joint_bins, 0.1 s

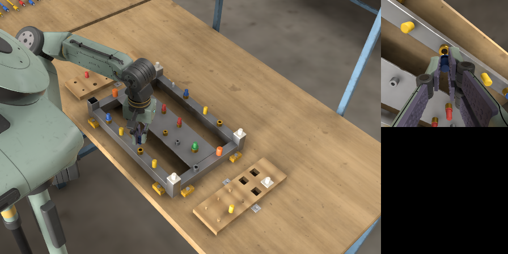R joints -64 112 56 136 -130 -95 -110, 478 -64 115, 0 0 -100, -48 88 0, 9. Torso joints 586. Base. Camera -139 -736 1146, 54 42 -73, 67 -74 6

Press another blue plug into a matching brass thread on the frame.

128 127 131 130 130 130 127 1 128 128 128 128
